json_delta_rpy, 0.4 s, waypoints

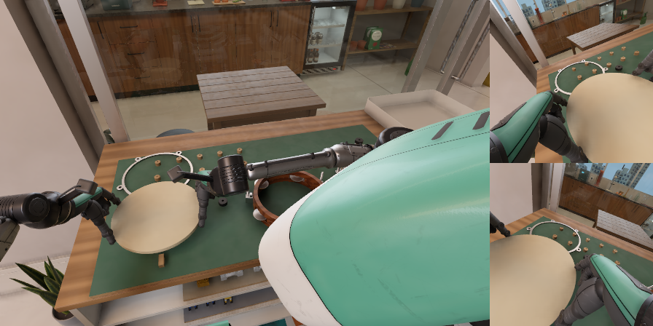R 543 192 61, 0 33 -95, 100 0 0, 67, tips 12 -10 123, 12 101 125, 7 44 74, -10 40 66, -22 39 60. L 542 392 64, 0 -34 -94, -100 0 0, 69, tips 12 10 123, 12 -103 124, 7 -44 74, -10 -40 66, -21 -39 60. Base. Camera 81 169 569, 75 -16 -64, -22 -97 -1

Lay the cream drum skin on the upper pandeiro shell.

{"right": {"position": {"x": -1.4, "y": 5.4, "z": -0.7}, "rotation": {"roll": 0.2, "pitch": 0.1, "yaw": 0.4}, "thumb": {"thumb_x": 5.7, "thumb_y": 1.9, "thumb_z": 0.8}, "index": {"index_x": 4.9, "index_y": 3.0, "index_z": -0.5}, "middle": {"middle_x": 0.0, "middle_y": 0.4, "middle_z": -0.3}, "ring": {"ring_x": -0.1, "ring_y": 0.2, "ring_z": -0.5}, "little": {"little_x": 0.2, "little_y": 0.0, "little_z": 0.0}}, "left": {"position": {"x": 0.2, "y": -5.1, "z": -0.8}, "rotation": {"roll": -0.2, "pitch": 0.0, "yaw": -0.3}, "grip": 0.69, "thumb": {"thumb_x": 6.0, "thumb_y": -2.7, "thumb_z": 0.8}, "index": {"index_x": 5.3, "index_y": 1.5, "index_z": 0.9}, "middle": {"middle_x": 0.0, "middle_y": -0.1, "middle_z": 0.0}, "ring": {"ring_x": 0.0, "ring_y": 0.0, "ring_z": -0.2}, "little": {"little_x": 0.7, "little_y": -0.1, "little_z": -0.6}}, "base": {"forward": -0.1, "left": 0.1, "turn_left": 0.0}}
